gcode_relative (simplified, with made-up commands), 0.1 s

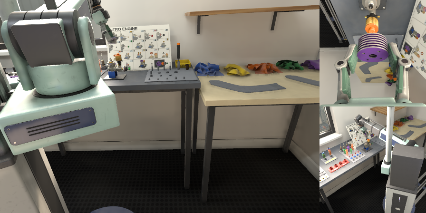R 303 523 1071, 30 -19 -93, 49 87 -2, 51. Base. Camera 68 -543 1161, 39 81 -44, 89 -45 -5

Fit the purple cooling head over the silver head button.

G91 G1 X-1.6 Y0.6 Z-15.8 A0.0 B-0.6 C-1.3 S41.3
